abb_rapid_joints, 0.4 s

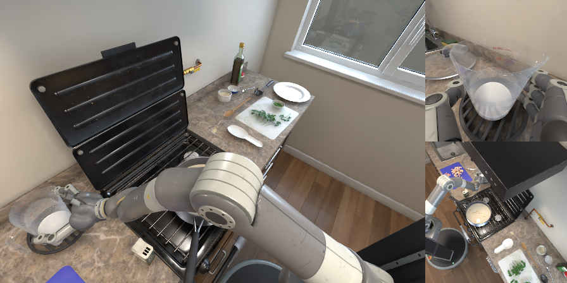R joints 28 52 -4 92 130 48 -78, 832 -330 998, 94 -10 -31, -11 -99 1, 110, tips 0 -70 175, 30 62 178, 0 63 178, -30 60 178. Torso joints 781. Camera 425 13 1668, -16 -68 -71, -99 14 9
MoveAbsJ [28.0,51.7,-3.6,92.0,130.1,48.2,-78.2], vmax, fine, tool0;
g_MoveTo 109.5;
Set_thumb [0.0,-70.2,175.4];
Set_index [30.3,62.4,177.9];
Set_middle [0.0,62.7,177.6];
Set_ring [-30.3,59.6,178.4];
Set_torso [781.2];

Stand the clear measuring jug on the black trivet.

MoveAbsJ [28.0,51.7,-3.6,92.1,130.1,48.4,-78.4], vmax, fine, tool0;
g_MoveTo 135.2;
Set_thumb [0.0,-81.5,175.5];
Set_index [30.3,77.8,178.0];
Set_middle [0.0,78.2,177.7];
Set_ring [-30.3,77.9,178.3];
